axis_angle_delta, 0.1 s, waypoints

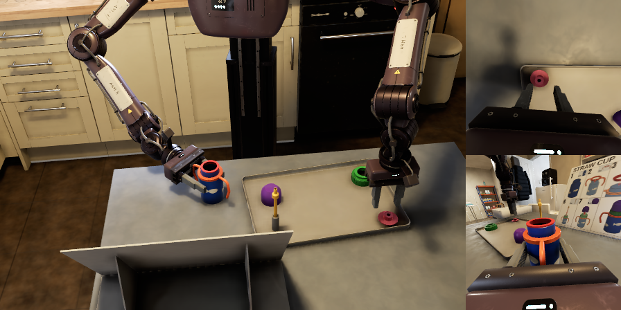R 507 -13 59, 50 86 -9, 87 -50 0, 61. L 536 429 67, 0 0 -100, 25 -97 0, 42. Base. Camera 1483 273 974, -75 -17 -63, -18 98 -5

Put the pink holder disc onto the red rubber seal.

right position: 0.0 -0.1 0.0; rotation: 0.92 -0.40 -0.01 0.7; gripper: 5.1
left position: 0.1 1.2 -0.8; rotation: -0.01 0.04 1.00 3.3
base: 0.0 0.0 0.0
